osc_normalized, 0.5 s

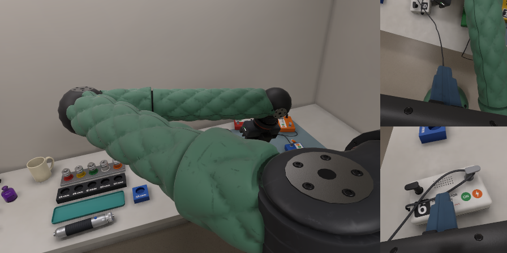R 798 232 43, -6 79 -61, 100 8 1, 0. L 573 70 287, 29 19 -94, 5 -98 -18, 0. Camera -65 406 845, 82 -18 -54, -27 -96 -8

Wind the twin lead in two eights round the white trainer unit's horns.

[0.001, -0.007, 0.001, 0.000, 0.000, -0.001, 1.00, -0.138, 0.665, 0.006, 0.026, 0.014, 0.011, 1.00]
